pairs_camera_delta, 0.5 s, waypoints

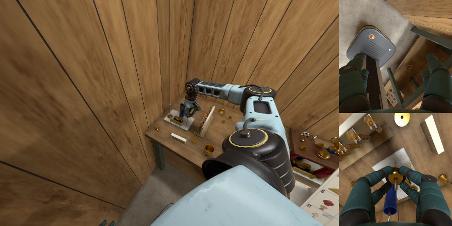R 132 5 783, 0 71 70, -89 32 -32, 11, tips 20 -13 130, 19 15 131, -19 17 131, -19 -16 131. L -254 511 431, 21 42 88, 4 -91 42, 112, tips 19 66 131, 19 -66 131, -19 -66 131, -19 66 131. Base. Head -42 45. Camera 1458, 0 -71 -71

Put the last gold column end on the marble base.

R: position x=+0 y=+38 z=+38 rotation rx=+0.1 ry=+0.0 rz=+0.0 grip=-11 thumb thumb_x=-1 thumb_y=+11 thumb_z=-5 index index_x=+0 index_y=-17 index_z=-7 middle middle_x=+0 middle_y=-17 middle_z=-7 ring ring_x=+0 ring_y=+17 ring_z=-7 | L: position x=+0 y=+0 z=+0 | base forward=+0 left=+0 turn_left=+0.0
